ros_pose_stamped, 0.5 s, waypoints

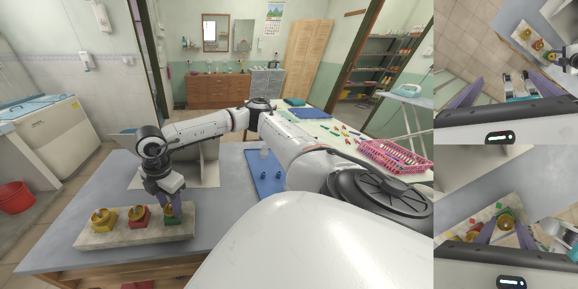R 413 -191 98, 0 0 -100, -99 -11 0, 55. L 426 112 391, 0 0 -100, 0 -100 0, 128. Base. Head -52 34. Camera 125 -69 537, 51 -65 -57, -78 -62 0
right_pose: {position: {x: 0.4125, y: -0.1907, z: 0.0978}, orientation: {x: 0.745, y: -0.667, z: -0.001, w: 0.001}}
right_gripper: {position: 0.0547}
left_pose: {position: {x: 0.4257, y: 0.1119, z: 0.3915}, orientation: {x: 1.000, y: 0.000, z: 0.000, w: 0.000}}
left_gripper: {position: 0.1280}
base: {forward: 0.0000, left: 0.0000, turn_left: 0.000}
head: {pan: -0.901, tilt: 0.601}

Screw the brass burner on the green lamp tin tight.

right_pose: {position: {x: 0.4126, y: -0.1905, z: 0.0978}, orientation: {x: 0.984, y: -0.178, z: -0.001, w: 0.002}}
head: {pan: -0.899, tilt: 0.601}
